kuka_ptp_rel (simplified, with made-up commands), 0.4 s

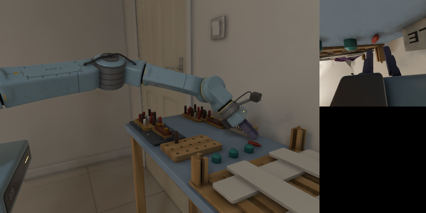R joints -19 83 -64 52 -134 -43 56, 830 -126 38, 42 -58 -70, 81 59 -1, 23. Torso joints 498. Base. Camera 341 -554 278, 38 90 -23, 92 -40 -4

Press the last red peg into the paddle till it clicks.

PTP_REL {A1 0.08, A2 0.27, A3 0.02, A4 -0.08, A5 0.06, A6 0.19, A7 0.00}
GRIP(23.9)
